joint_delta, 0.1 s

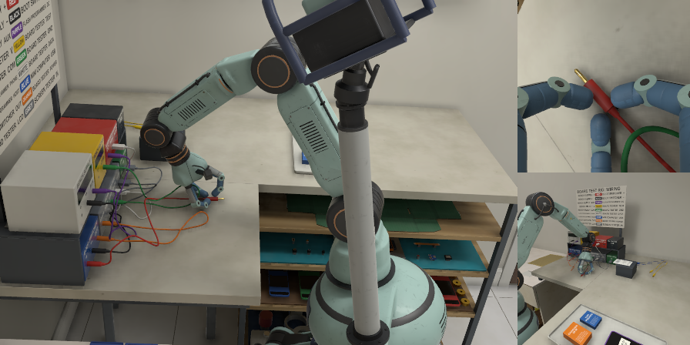R joints -1 15 104 -16 75 -24, 347 -59 854, -43 -27 -86, 72 47 -51, 19, tips 0 -19 133, 16 6 132, -15 6 131. Torso joints 115. Base. Camera -117 1117 1683, 24 -83 -51, -95 -31 6

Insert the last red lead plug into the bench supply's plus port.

R498510496500496502502t500499500i500504501m499505502 B500500500
